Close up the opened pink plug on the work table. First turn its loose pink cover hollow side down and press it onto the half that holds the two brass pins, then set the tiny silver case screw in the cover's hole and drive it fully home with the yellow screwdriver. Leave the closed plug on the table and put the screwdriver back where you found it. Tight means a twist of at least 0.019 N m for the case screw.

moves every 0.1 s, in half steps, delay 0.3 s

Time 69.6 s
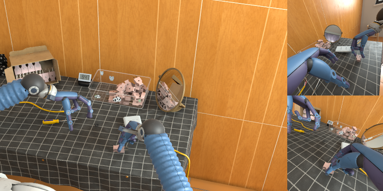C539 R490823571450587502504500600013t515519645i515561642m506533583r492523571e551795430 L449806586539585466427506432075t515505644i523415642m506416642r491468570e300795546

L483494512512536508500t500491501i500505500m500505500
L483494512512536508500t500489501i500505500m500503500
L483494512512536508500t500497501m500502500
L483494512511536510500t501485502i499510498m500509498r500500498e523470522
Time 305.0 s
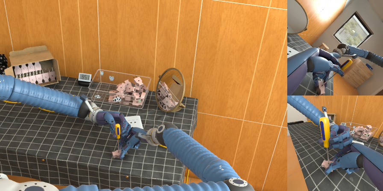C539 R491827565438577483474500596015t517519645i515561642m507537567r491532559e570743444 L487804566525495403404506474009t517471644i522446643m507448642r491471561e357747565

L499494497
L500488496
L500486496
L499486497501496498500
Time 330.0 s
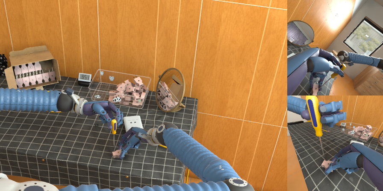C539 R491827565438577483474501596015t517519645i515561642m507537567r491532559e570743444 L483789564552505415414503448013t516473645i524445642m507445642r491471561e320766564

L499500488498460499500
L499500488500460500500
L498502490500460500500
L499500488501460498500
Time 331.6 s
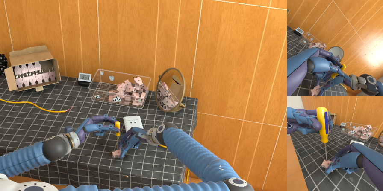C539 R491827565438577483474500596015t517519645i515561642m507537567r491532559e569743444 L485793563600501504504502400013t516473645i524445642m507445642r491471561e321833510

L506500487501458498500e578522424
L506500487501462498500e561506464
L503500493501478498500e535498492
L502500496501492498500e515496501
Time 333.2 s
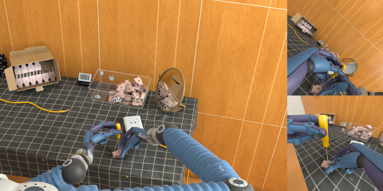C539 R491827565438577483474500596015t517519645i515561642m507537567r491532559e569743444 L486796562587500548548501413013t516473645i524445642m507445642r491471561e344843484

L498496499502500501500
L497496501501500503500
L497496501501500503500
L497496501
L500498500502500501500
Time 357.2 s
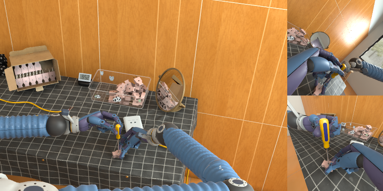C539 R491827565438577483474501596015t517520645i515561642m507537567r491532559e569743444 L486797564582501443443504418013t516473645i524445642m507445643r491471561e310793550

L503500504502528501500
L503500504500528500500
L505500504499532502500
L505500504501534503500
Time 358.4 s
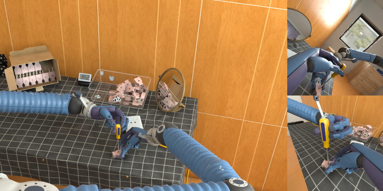C539 R491827565438577483474501596015t517520645i515561642m507537567r491532559e569743444 L487797565540501408408503460013t516473645i524445642m507445643r491471561e334768563

L497496496
L496490498
L496486498
L496486498500496500500
R498498499 L494490495500476500500
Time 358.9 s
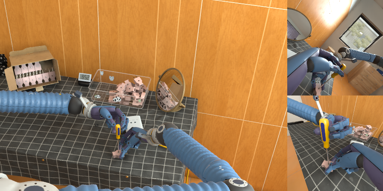C539 R491827565438577483474501596015t517520645i515561642m507537567r491532559e570743444 L487797565539501408408503461013t516473645i524445642m507445643r491471561e334768563

L488494492500454500500e420552482
L484496488501436498500
L483498483501426498500
L487496485500430500500
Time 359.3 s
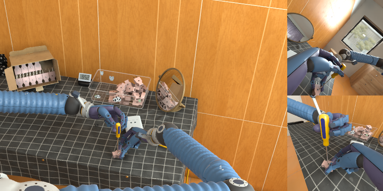C539 R491827565438577483473500596015t517520645i515561642m507537567r491532559e570743444 L487795565550502413413503450013t516473645i524445642m507445643r491471561e329768563

L490498484498438499500
L492498483498440499500e494648391
R498498499 L493500481499434497500e518650378
L495496482501430498500e546646365
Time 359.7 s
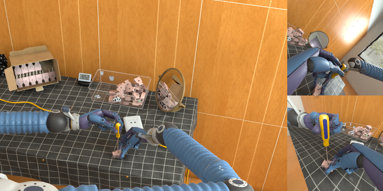C539 R491826565438577483474500596015t517520645i515561642m507537567r491532559e570743444 L486795564584502446446503416013t516473645i524445642m507445643r491471561e310788553

L498496481502426496500e578648344
L500496480499420497500e611638329
L503498479499418497500e630612331
L504496482499426497500e627568370
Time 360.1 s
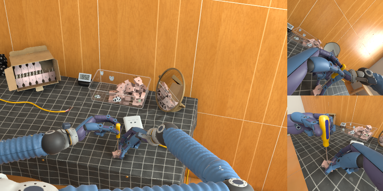C539 R491826565438577483474500596015t517520645i515561642m507537567r491532559e570743444 L486796563599503490490504401013t516473645i524445642m507445643r491471561e311816530

L504496486500444496500e598532418
L501498494502470496500e555512462
L499500497
L500502500500498500500
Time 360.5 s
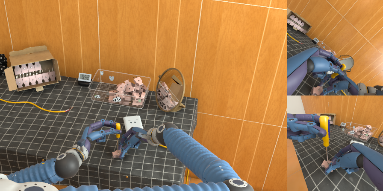C539 R491826565438577483474500596015t517520645i515561642m507537567r491532559e569743444 L486796563591502541541503409013t516473645i524445642m507445643r491471561e333838500

R496496498 L501500498
hold
hold
hold
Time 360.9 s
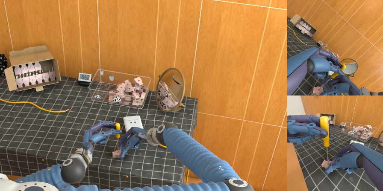C539 R491827565438577483474501596015t517520645i515561642m507537567r491532559e569743444 L486796563588501548548504413013t516473645i524445642m507445643r491471561e339840495

R498498499
L498496499
hold
hold
hold
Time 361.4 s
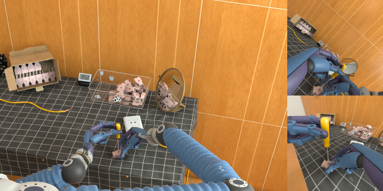C539 R491826565438577483474500596015t517520645i515561642m507537567r491532559e569743444 L486796563587501548548503413013t516473645i524445642m507445643r491471561e339840495

hold
L499498497
hold
L499500497
L498500499
L498502499
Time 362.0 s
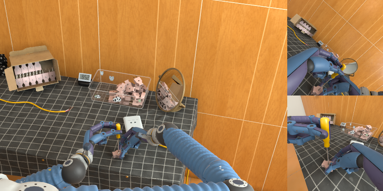C539 R491827565438577483474500596015t517520645i515561642m507537567r491532559e569743444 L486797563587501548548503413013t516473645i524445642m507445643r491471561e339840495

hold
hold
hold
hold
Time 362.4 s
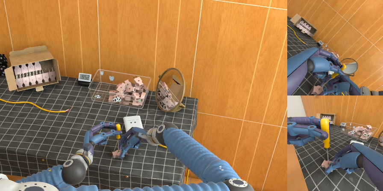C539 R491827565438577483474500596015t517520645i515562642m507537567r491532559e569743444 L486797563587501548548504413013t516473645i524445642m507445643r491471561e339840494

hold
L496500503500514500500
L495500506500528500500e449482547
L491502509500536500500e435474562
L494500508500538500500e435468567
L494500508499540502500e436462570
L494500508499540502500e440456571
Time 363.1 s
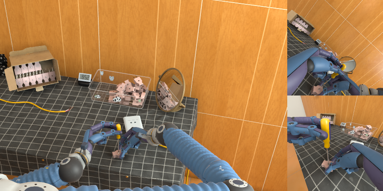C539 R491827565438577483474500596015t517520645i515562642m507537567r491532559e569743444 L486797563592501540540504408013t517473645i524445642m507445643r491471561e334838498

L494500508499538502500e450460559
L497500507500538500500e460466548
L497500507500536500500
L497500507500532500500
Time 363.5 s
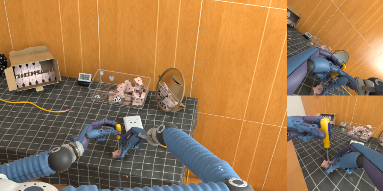C539 R491827565438577483474501596015t517520645i515561642m507537567r491532559e569743444 L486797563599501514514504401013t517473645i524445642m507445643r491471561e321831512

L497500507499530502500
L497500507499528502500
L497500507499528502500
L499500506500528500500
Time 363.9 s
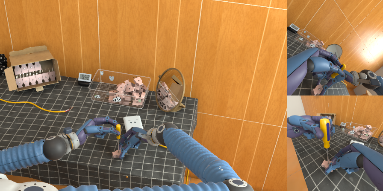C539 R491827565438577483474501596015t517520645i515561642m507537567r491532559e569743444 L486797563599501489489504401013t517473645i524445642m507445643r491471561e314823523

L499500506500528500500
L499500506499526502500
L498500508499526502500
L499500506499526502500
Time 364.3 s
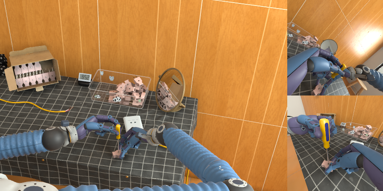C539 R491827565438577483474501596015t517520645i515561642m507537567r491532559e569743444 L486797564595501470470504405013t516473645i524445642m507445643r491471561e310812534

L499500506501526503500
L499500506501528503500
L499500506500528500500
L499500506500526500500
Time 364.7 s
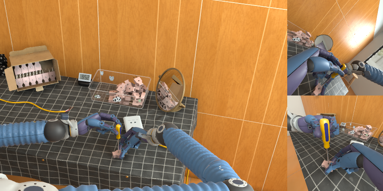C539 R491827565438577483474501596015t517520645i515561642m507537567r491532559e569743444 L486797564588501453453503412013t516473645i524445642m507445643r491471561e309799545

L500500504499526502500
L502500505501528503500
L503500504501528503500
L503500504500530500500
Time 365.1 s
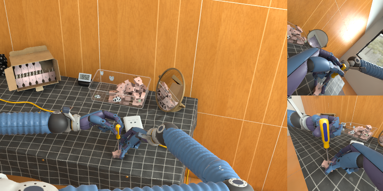C539 R491827565438577483474501596015t517520645i515561642m507537567r491532559e570743444 L486797564578501437437504422013t516473645i524445642m507445643r491471561e312788553

L502500505500532500500
L505500504501534503500
L506500505501536503500
L505500504502536501500
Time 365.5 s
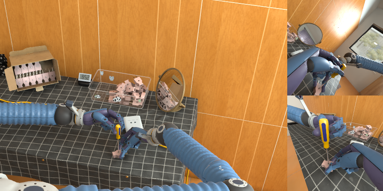C539 R491827565438577483474501596015t517520645i515562642m507537567r491532559e570743444 L486797565564501423423504436013t516473645i524445642m507445643r491471561e319778559

L501500503500524500500
hold
hold
hold
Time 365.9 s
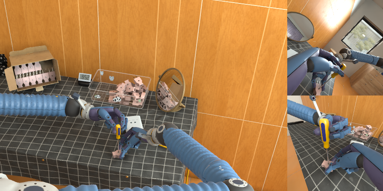C539 R491827565438577483474501596015t517520645i515561642m507537567r491532559e570743444 L487797565543501410410504457013t516473645i524445642m507445643r491471561e331770562

hold
L498494499
L498490499
L498486499
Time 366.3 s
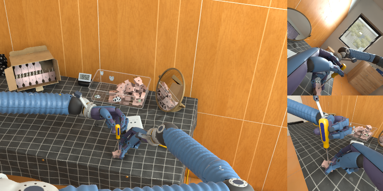C539 R491827565438577483474501596015t517520645i515561642m507537567r491532559e570743444 L487797565539501408408504461013t516473645i524445642m507445643r491471561e334769562

L496484498502496501500
L491488496502476501500
L488494492500452500500
L484498488498434499500
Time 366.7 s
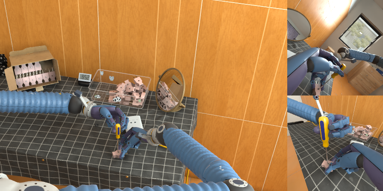C539 R491827565438577483474501596015t517520645i515561642m507537567r491532559e570743444 L487796565539501408408503461013t516473645i524445642m507445643r491471561e333768563

L485496484499426497500
L487498485500432500500
L490500484498440499500
L492498485498442499500e493648393
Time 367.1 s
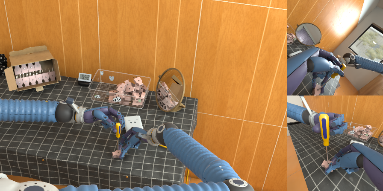C539 R491826565438577483474501596015t517520645i515561642m507537567r491532559e570743444 L486795565569502428428503431013t516473645i524445642m507445643r491471561e318775560

L493502481498436499500e516648382
L495498482501430498500e537630383
L499496479502424496500e567628370
L501494478500418496500e604628350
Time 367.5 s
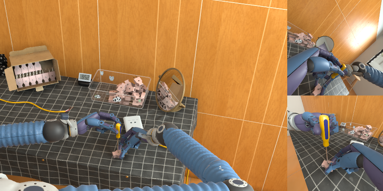C539 R491827565438577483474500596015t517520645i515561642m507537567r491532559e570743444 L486796564593503464464503407013t516473645i524445642m507445643r491471561e308802543

L503496479499418497500e627612343
L505496480499424497500e630580364
L504496486499444497500
L502500492499470497500
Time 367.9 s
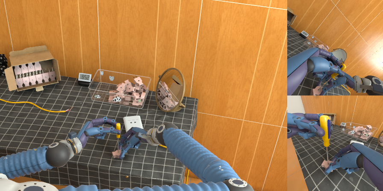C539 R491827565438577483474500596015t517520645i515561642m507537567r491532559e569743444 L486796563598502518518504402013t516473645i524445642m507445643r491471561e319827518

R496496500 L499500497
L498502499
L500500500
hold
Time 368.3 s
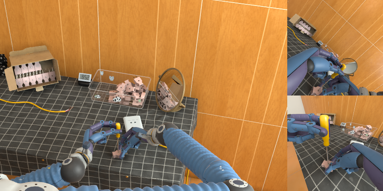C539 R491827565438577483474500596015t517520645i515561642m507537567r491532559e569743444 L486796563588501548548503412013t516473645i524445642m507445643r491471561e338838498

R498498499 L499498497
hold
hold
hold
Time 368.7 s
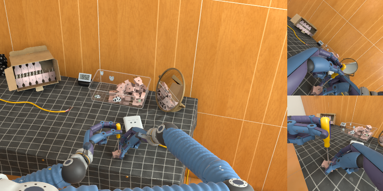C539 R491827565438577483474501596015t517520645i515561642m507537567r491532559e569743444 L486796563587501548548503413013t516473645i524445642m507445643r491471561e339839497

hold
L497496501
L497498501
L498500499
L499502497
hold
L498500499
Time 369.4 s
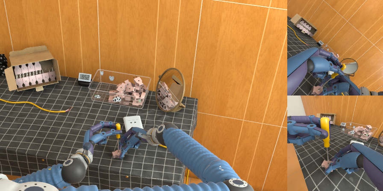C539 R491827565438577483474501596015t517520645i515561642m507537567r491532559e569744444 L486797563587501549548503413013t516473645i524445642m507445643r491471561e339839497

hold
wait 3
L496500503500514500500
L495502506500528500500e447482546
L491502509500536500500e434472562
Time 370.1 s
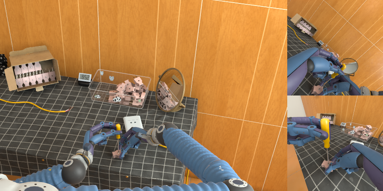C539 R491827565438577483474501596015t517520645i515561642m507537567r491532559e569744444 L486797563587501548548503413013t516473645i524445642m507445643r491471561e339839496

L494500508500538500500e435468564
L495500506500540500500e438462566
L495500506500540500500
L495500506499538502500e450462554
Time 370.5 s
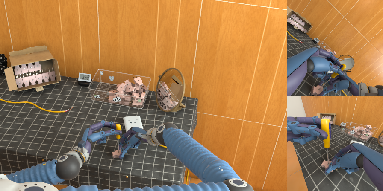C539 R491827565438577483474501596015t517520645i515561642m507537567r491532559e569743444 L486797563594501534534503406013t517473645i524445642m507445642r491471561e330836504

L497500507499538502500e461466546
L497500507500536500500
L497500507500532500500e470458550
L497500505499530502500e478458547
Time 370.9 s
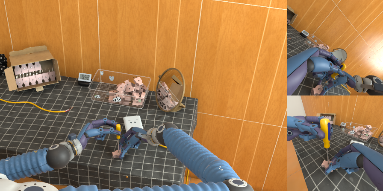C539 R491827565438577483474501596015t517520645i515561642m507537567r491532559e569744444 L486797563600501508508504400013t517473645i524445642m507445643r491471561e319828516

L497500505499528502500
L499500506500528500500
L499500506500528500500
L500500504499528502500
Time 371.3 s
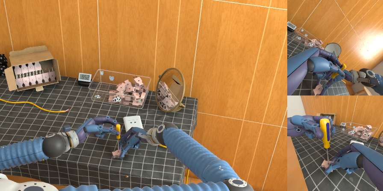C539 R491827565438577483474501596015t517520645i515561642m507537567r491532559e569744444 L486797564599501484484504401013t517473645i524445642m507445643r491471561e312821525

L497500505499526502500
L499500506499526502500
L500500504499528502500
L499500506499528502500
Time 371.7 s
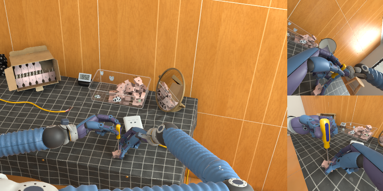C539 R491827565438577483474501596015t517520645i515561642m507537567r491532559e569744444 L486797564594501466466504406013t516473645i524445642m507445643r491471561e309809537

L499500506500526500500
L500500504502526501500
L503500504501526503500
L502500505499528502500
